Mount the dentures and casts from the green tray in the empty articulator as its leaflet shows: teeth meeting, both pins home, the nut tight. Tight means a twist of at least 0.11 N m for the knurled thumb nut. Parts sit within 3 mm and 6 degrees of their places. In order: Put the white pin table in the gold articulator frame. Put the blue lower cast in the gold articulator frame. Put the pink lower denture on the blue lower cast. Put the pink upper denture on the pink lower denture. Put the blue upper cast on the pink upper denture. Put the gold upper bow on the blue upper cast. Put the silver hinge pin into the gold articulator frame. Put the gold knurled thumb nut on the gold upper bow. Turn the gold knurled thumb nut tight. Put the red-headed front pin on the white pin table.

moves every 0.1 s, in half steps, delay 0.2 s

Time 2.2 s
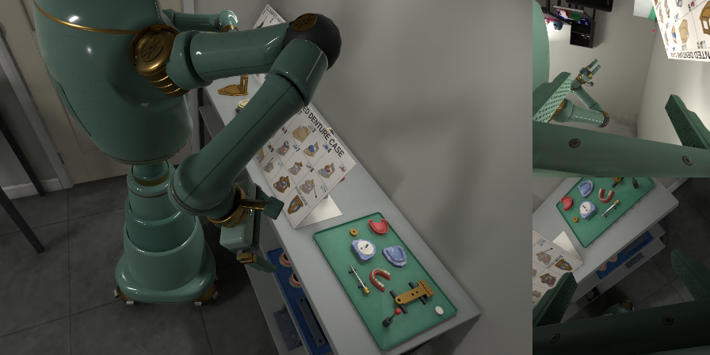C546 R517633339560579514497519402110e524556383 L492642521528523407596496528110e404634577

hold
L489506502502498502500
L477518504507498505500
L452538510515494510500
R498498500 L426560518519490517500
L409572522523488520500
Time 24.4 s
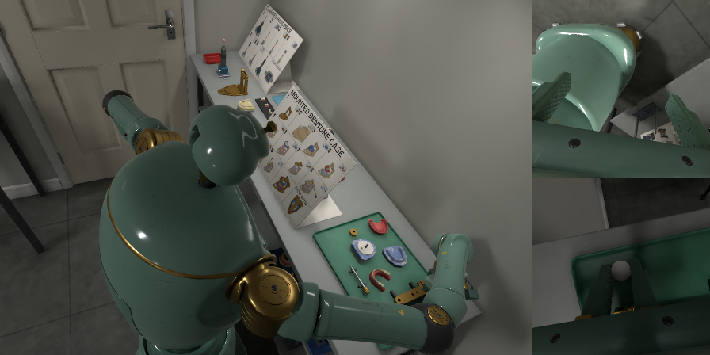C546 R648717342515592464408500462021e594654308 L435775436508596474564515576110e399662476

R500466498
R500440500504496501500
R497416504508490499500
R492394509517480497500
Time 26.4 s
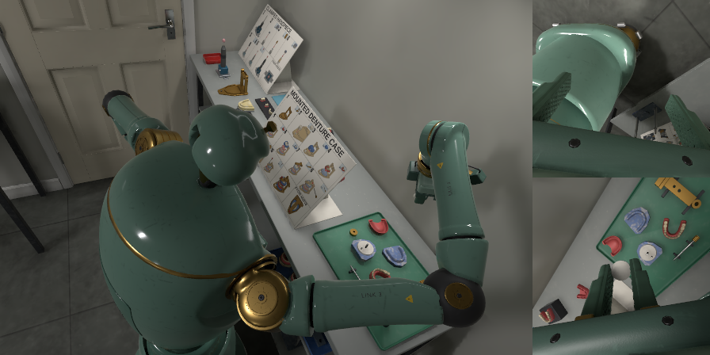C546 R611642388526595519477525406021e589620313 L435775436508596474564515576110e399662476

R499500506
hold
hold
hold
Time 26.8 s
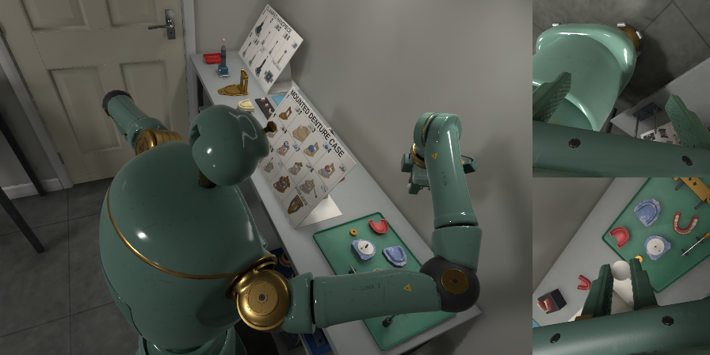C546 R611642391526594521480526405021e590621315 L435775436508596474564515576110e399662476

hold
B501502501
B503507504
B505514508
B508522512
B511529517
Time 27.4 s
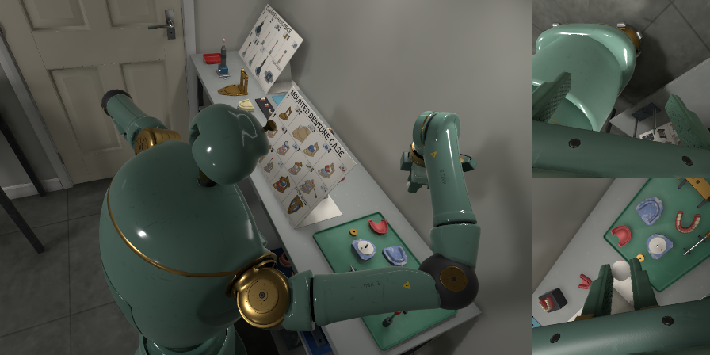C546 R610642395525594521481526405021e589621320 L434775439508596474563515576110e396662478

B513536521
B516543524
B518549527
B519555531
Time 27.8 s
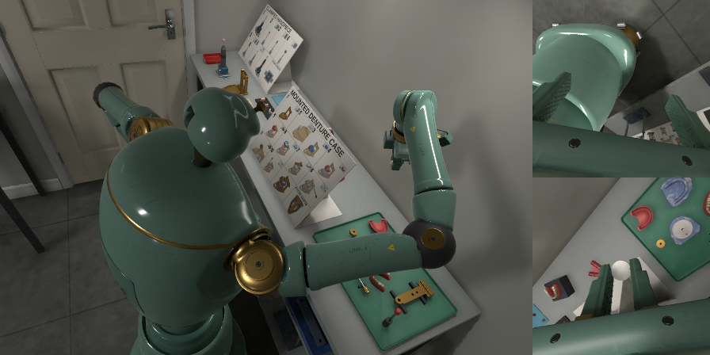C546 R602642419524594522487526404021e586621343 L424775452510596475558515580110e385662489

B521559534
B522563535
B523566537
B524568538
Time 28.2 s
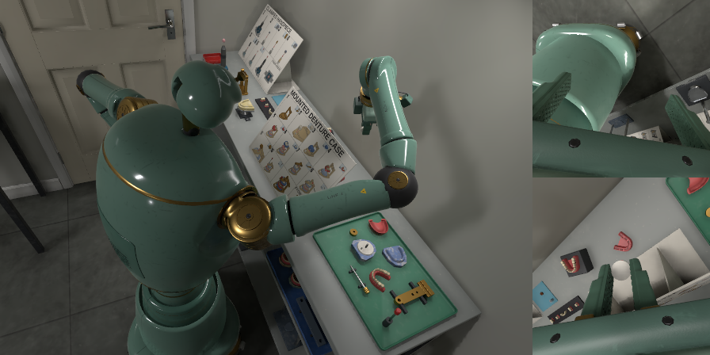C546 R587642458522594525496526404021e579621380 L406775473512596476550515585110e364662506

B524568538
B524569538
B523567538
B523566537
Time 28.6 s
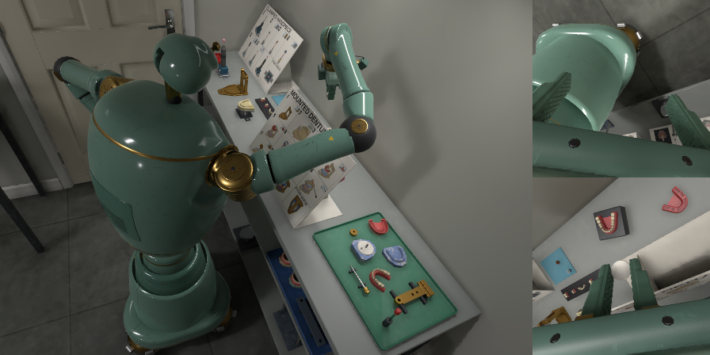C546 R565642500519595527507526404021e565621422 L384775495515596477540515590110e337662523

B522562535
B521559533
B519555531
B518550528
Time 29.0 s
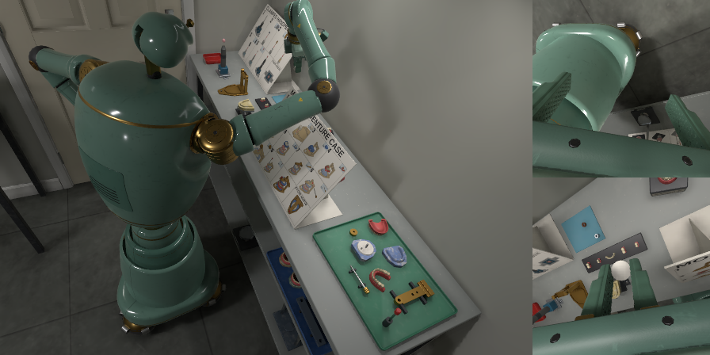C546 R540642537516595528517526405021e549621459 L360775513517596479530515594110e311662536

B516543524
B513536521
B511529517
B509523513
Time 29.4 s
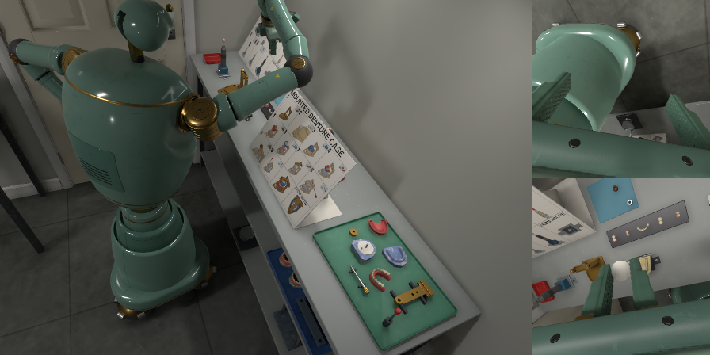C546 R519642562514595530524526406021e534620484 L342775524519596480523515596110e292662543

B506515508
B502507504
hold
R503498496502500500500
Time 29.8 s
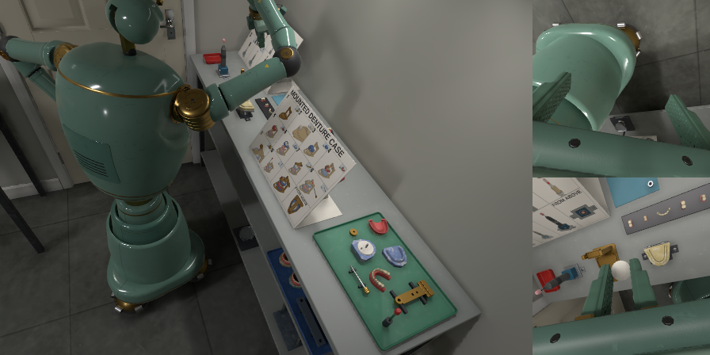C546 R512642571513595530527526407021e529620494 L336775528519596481521515597110e285662545

hold
hold
hold
hold
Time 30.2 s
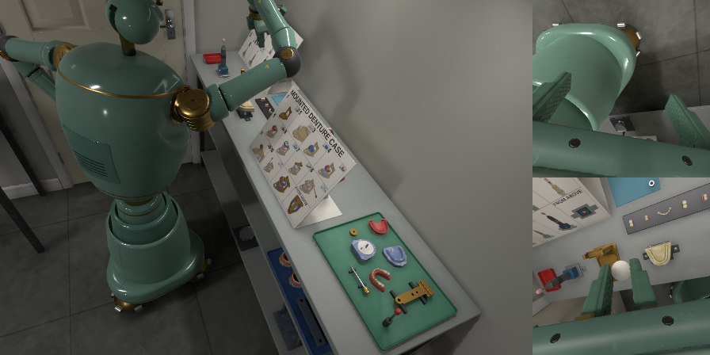C546 R512642570513594531527526407021e529621493 L336775528519596481520515597110e285662545

R489510508500496498500
R474524522499492496500
R451546543499484496500
R434562558501476496500
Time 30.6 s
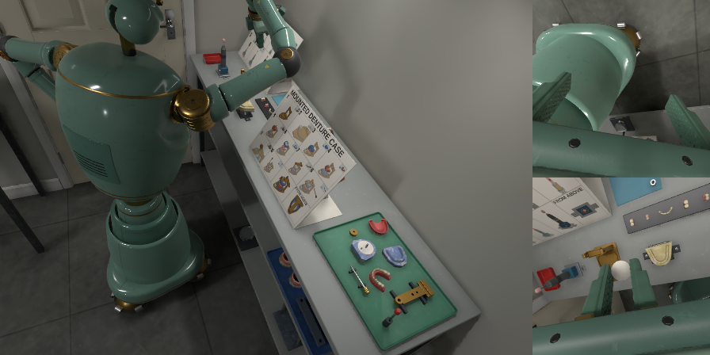C546 R510644572513594531529526408021e529621494 L336775528519596481520515597110e285662545

R422572566502468498500
R418574570502464498500
R418574570500464490500
R422574568495466479500
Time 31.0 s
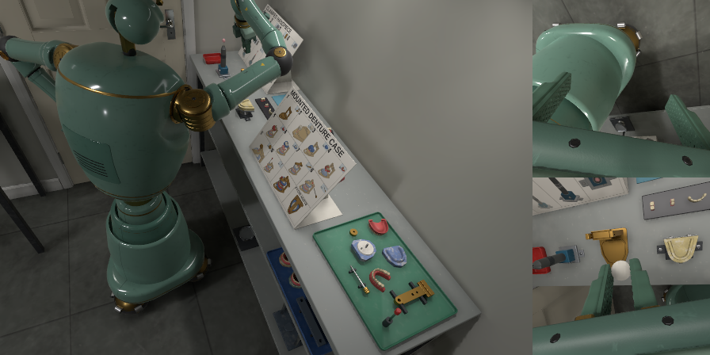C546 R497657584510594532546524415021e524627505 L336775528519596481521515597110e285662545

R427572565493470468500
R434566560492476464500
R450550547492484472500
R467532529497490483500
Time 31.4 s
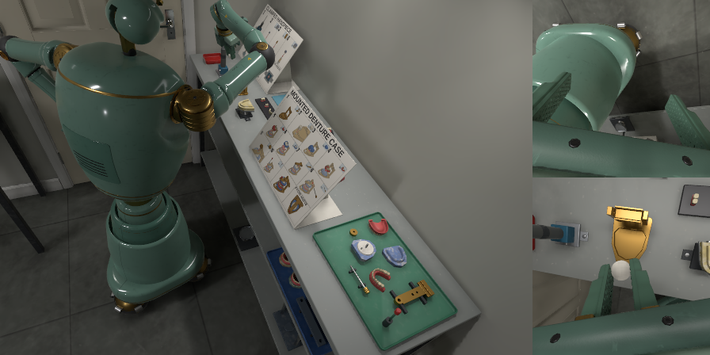C546 R479675601522593530569507428021e505632525 L336775528519596481521515597110e285662545

R486514514
R495504503500498498500
hold
hold
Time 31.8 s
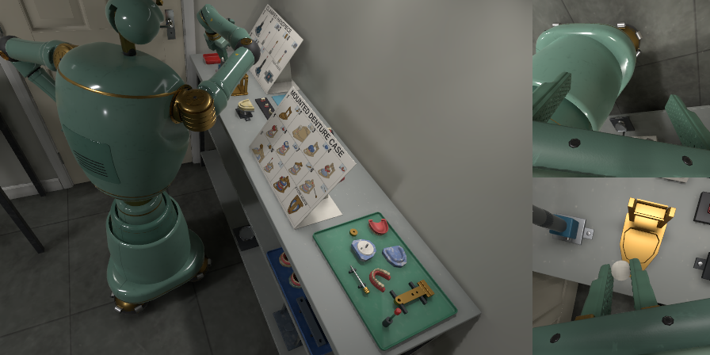C546 R475679605527592529573500431021e498633529 L336775528519596481521515597110e285662545

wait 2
R499516496
R496538489
R493572483
R491598478
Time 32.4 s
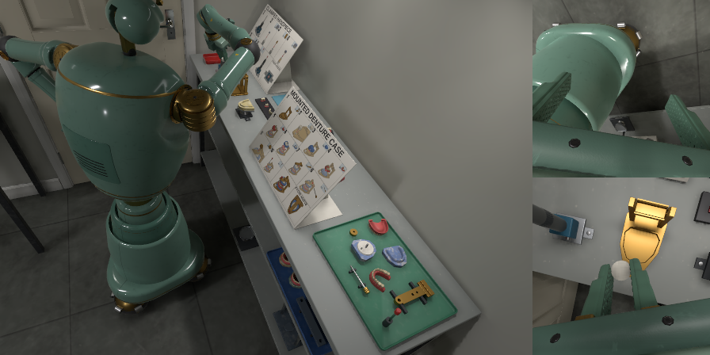C546 R474682605527592529573500431021e499635529 L336775528519596481521515597110e285662545

R491608478502500502500
R493602481
R496578489
R497550495
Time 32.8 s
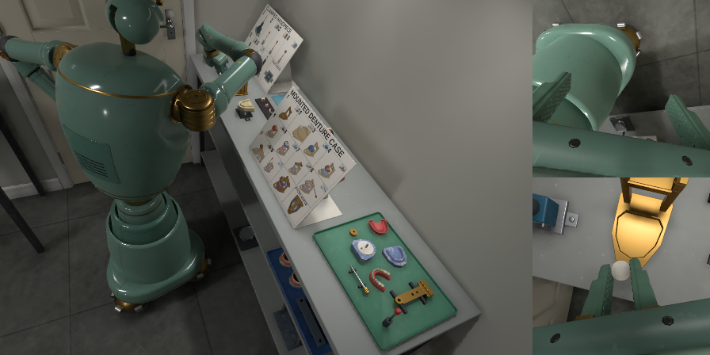C546 R473702601527592529572501431021e502648529 L336775528519596481521515597110e285662545

R496524497
hold
hold
hold
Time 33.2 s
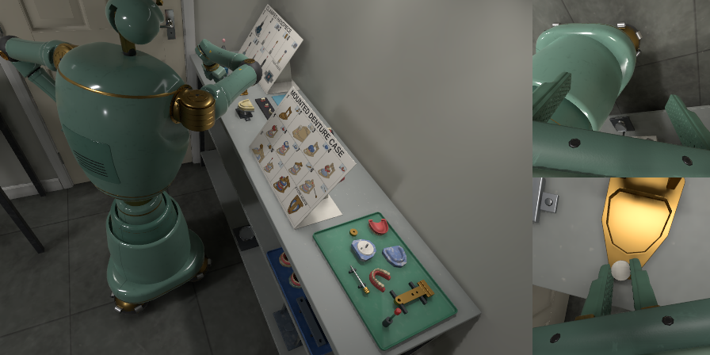C546 R472712600527592529572501431021e502652529 L336775528519596481521515597110e285662545

hold
hold
hold
R500496500
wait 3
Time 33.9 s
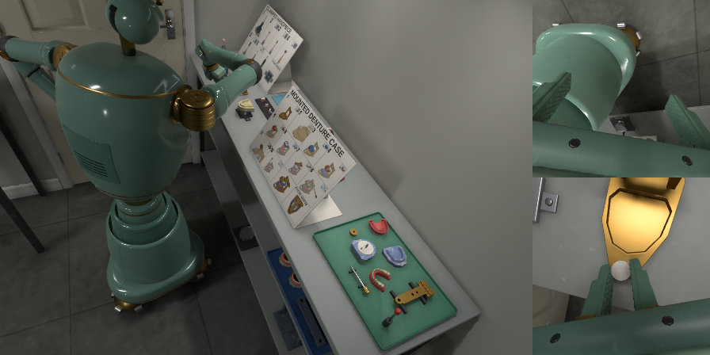C546 R472712600527592529572501431021e502652529 L336775528519596481521515597110e285662545

R502502498
R504506499
R504508501498500500500
R502508500
R500510500
R502510498
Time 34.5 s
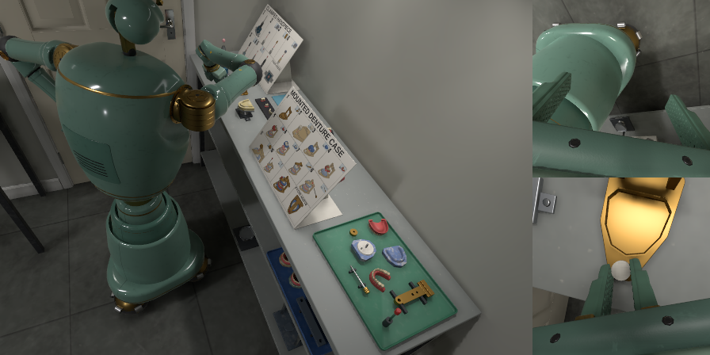C546 R473713600527592528572500431021e502653529 L336775528519596481521515597110e285662545

R502510498
R500510498
R498510500
R498508500
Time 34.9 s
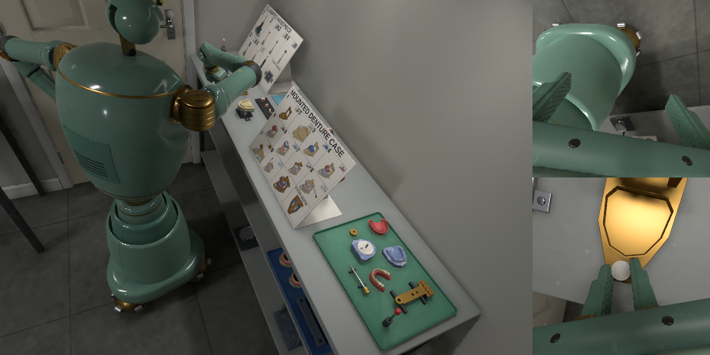C546 R473715600527592528572500431021e502654529 L336775528519596481521515597110e285662545

R500506498
hold
hold
hold
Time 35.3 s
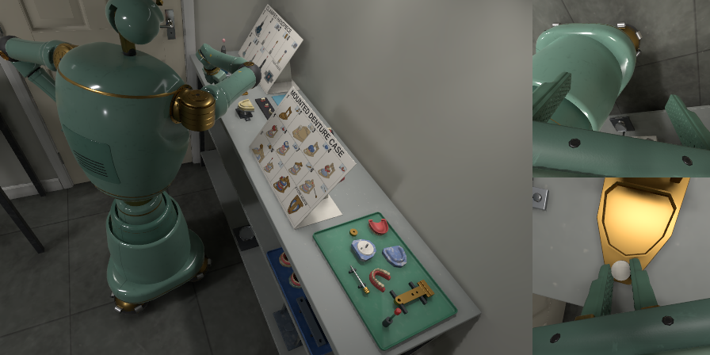C546 R473717600527592529572500431021e501655529 L336775528519596481521515597110e285662545

R500502500500500500513
R500500500
hold
hold
R500498498
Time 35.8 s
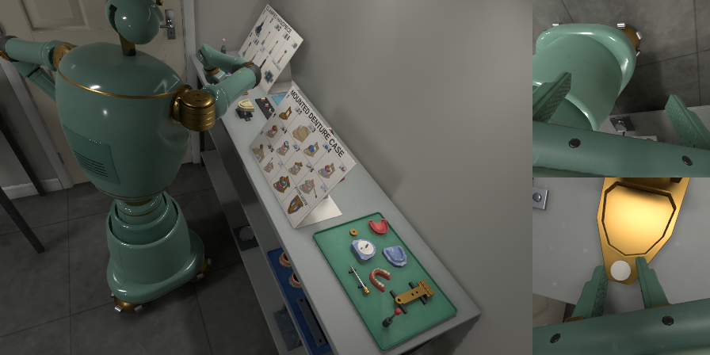C546 R473717600527592529572500431034e501655529 L336775528519596481521515597110e285662545

hold
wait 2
R498484498
R497466495
R495440493498494502500
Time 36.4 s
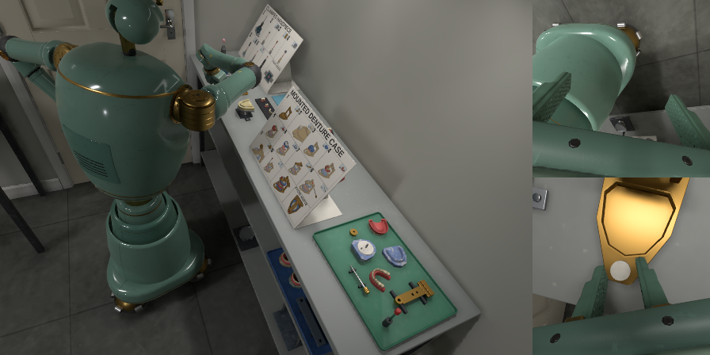C546 R473716600527592529572500431034e502654529 L336775528519596481521515597110e285662545

R495416491497490504500
R494394489498484510500
R496382487498478514540
R504376486500474514540e538450468
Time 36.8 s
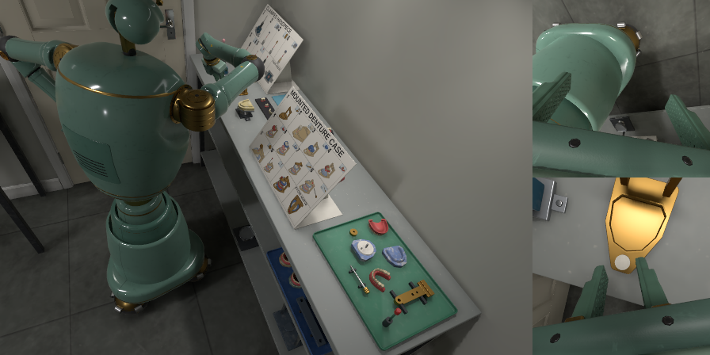C546 R472699598522593530577502436034e505645527 L336775528519596481521515597110e285662545

R511378484502472514540
R523380483501470508515
R533380481500470502500
R549386475499470494500
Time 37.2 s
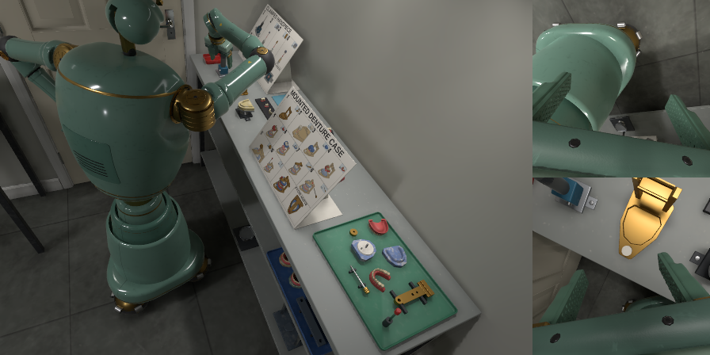C546 R474673595507594534588510454087e512633520 L336775528519596481520515597110e285662545

R562394467496470487500
R574408455495470483500
R582426444493470483500
R588448433493470483500
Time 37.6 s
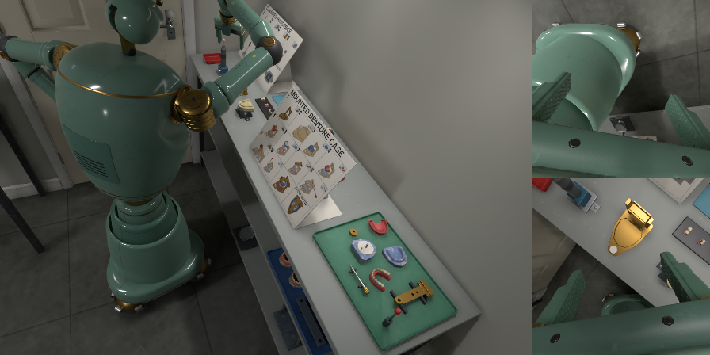C546 R486651587506594534597503475087e517620510 L336775528519596481521515597110e285662545

R584466429493472483500
R566484442494478487500
R541494462493486491500
R519500481
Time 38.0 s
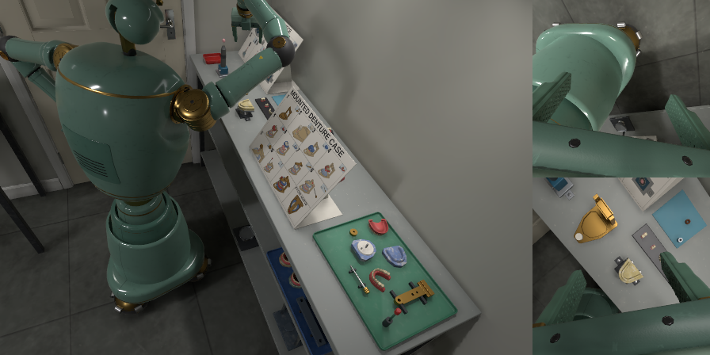C546 R502642574510594532599491496087e525615495 L336775528519596481520515597110e285662545

R505500493498498498500
hold
hold
R500500500
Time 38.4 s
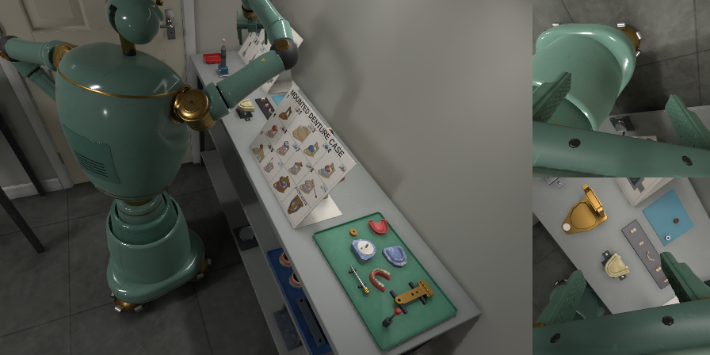C546 R505642571511595531599489499087e526614493 L336775528519596481521515597110e285662545

B499497498
B497492494
B494486489
B492479485
B490473481
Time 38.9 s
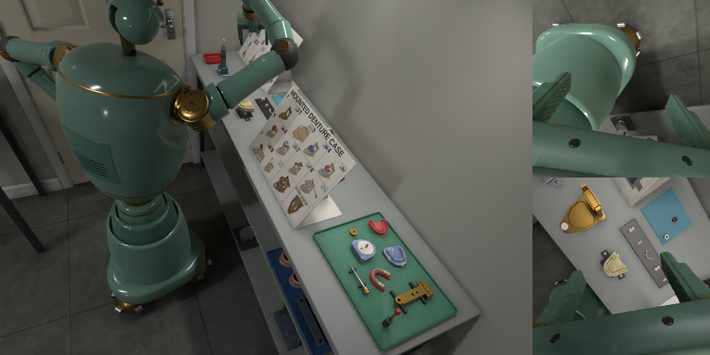C546 R507642569512595530599488498087e529614488 L338775527519596480522515596110e289662545

B488469477
B485464473
B483459470
B482455467
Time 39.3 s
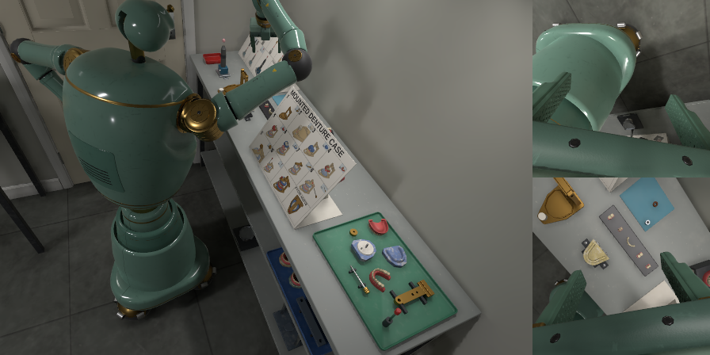C546 R522643552514595530599488492087e539614469 L351775521518596479528515595110e304662541

B481453465
B479450463
B478448462
B478448461
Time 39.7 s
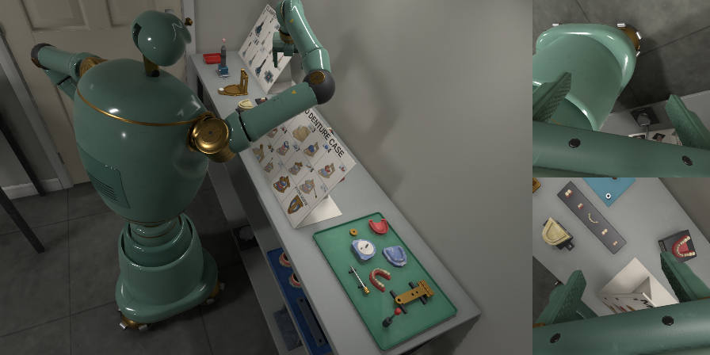C546 R544643524516595528598489482087e553614438 L370775510516596478537515592110e326662534

B478447460
B479447461
B479449462
B480451464
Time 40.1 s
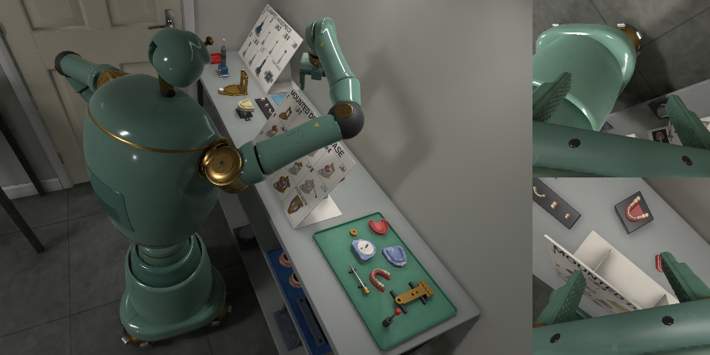C546 R563642493519595526595489472087e562614411 L388775496513596476546515587110e344662527

B481454466
B482457468
B484461470
B486465474
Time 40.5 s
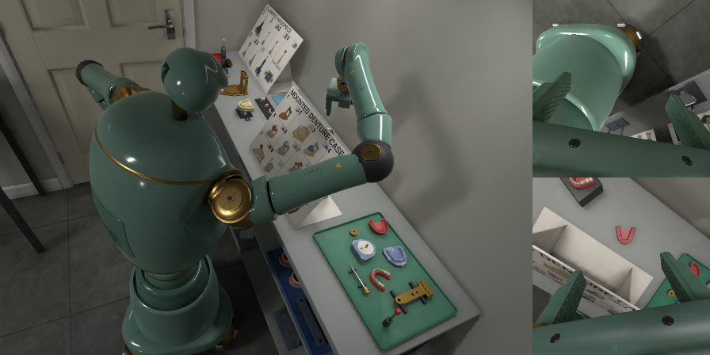C546 R579642457522595524592489462087e570614377 L406775480511596475555515582110e366662515

B488470478
B491476483
B493482487
B495487491
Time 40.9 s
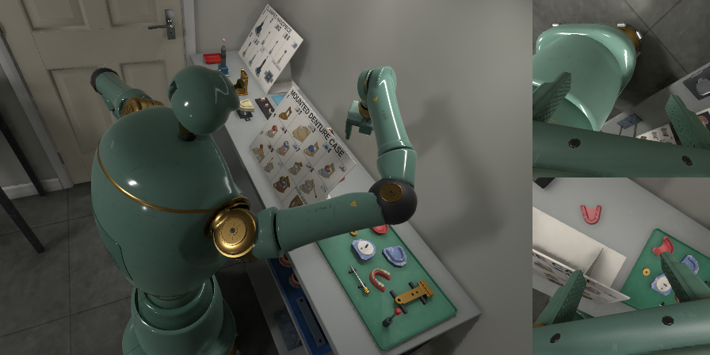C546 R590642429524595522588489454087e573614348 L419775466508596474562515577110e383662504

B497493495
hold
hold
hold
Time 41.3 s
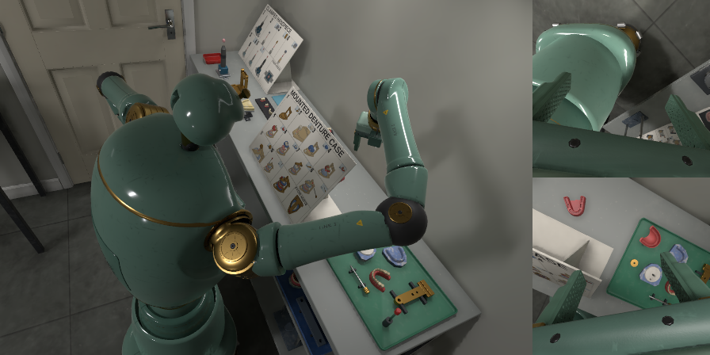C546 R592642421524595522587489452087e573614342 L422775462508596474564515576110e386662502

hold
R510504487500498500500
R522512477500494502500
R543524458498488502500
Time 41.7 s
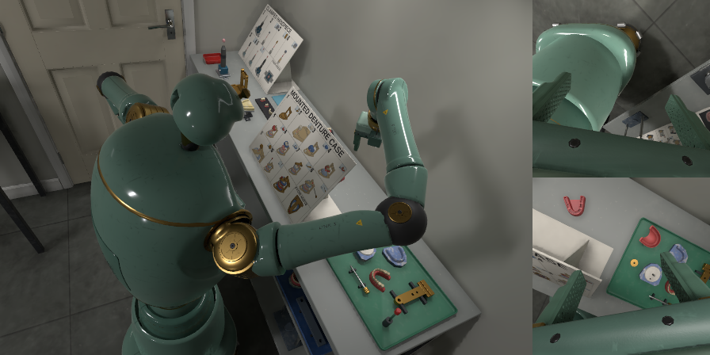C546 R592643421524595522587489452087e574615341 L422775462508596474564515576110e386662502

R562532441496482499500
R572540429493478493500
R577546425488476488500
R575556427482474483500
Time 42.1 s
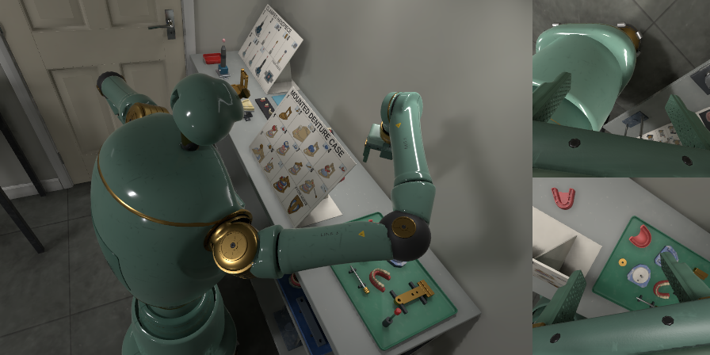C546 R602648411522595522592487462087e575620331 L422775462508596474564515576110e386662502

R570564430481472483500
R563578437484470489500
R553588448490468498500
R539598460504466513500
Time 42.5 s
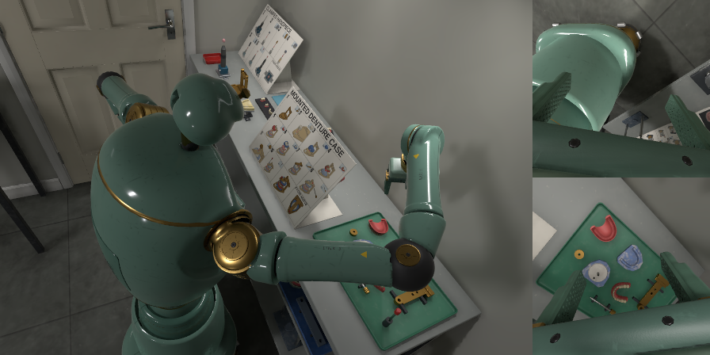C546 R618661396529594516595473483087e576627322 L422775462508596474564515576110e386662502

R525604470514466527500
R513608480521468536500
R506610487525470536500
R501600494522476528500
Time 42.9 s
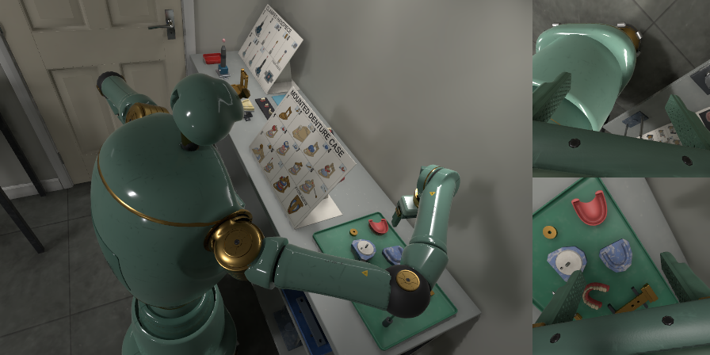C546 R626683388513596525599485507087e577639317 L422775462508596474564515576110e386662502

R498584498514484514500
R498560500507492505500
R498538500
R498518500
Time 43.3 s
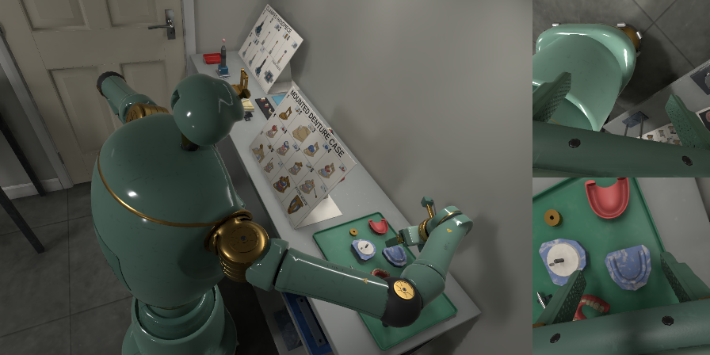C546 R627701387493593537598499521087e578647318 L422775462508596474564515576110e386662502

hold
hold
R500498500
R502500502
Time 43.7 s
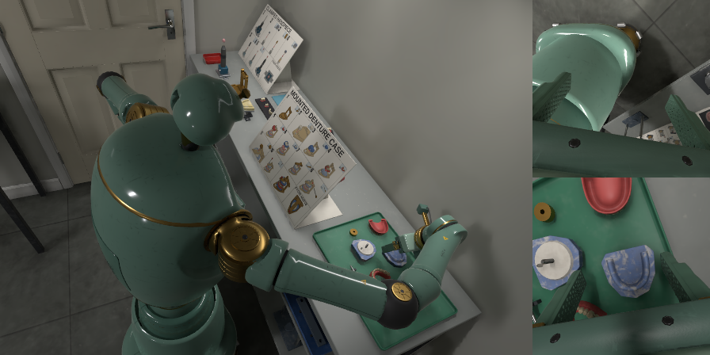C546 R626707387492592538598499522087e578650318 L422775462508596474564515576110e386662502

R504504511500498502500
R505510519
R505522517
R501532508
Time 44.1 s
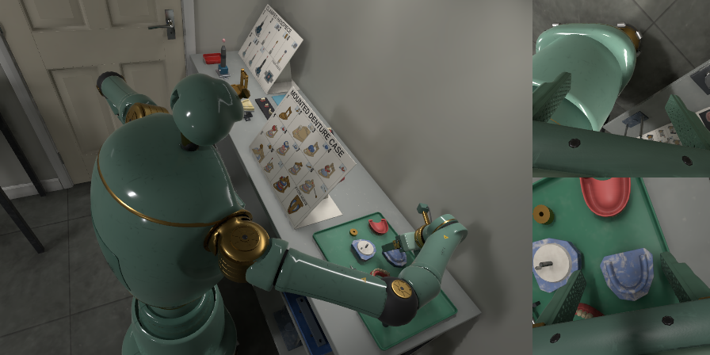C546 R627708389491592538597500523087e579650321 L422775462508596474564515576110e386662502

R500534500
R498530500
R498518500
hold
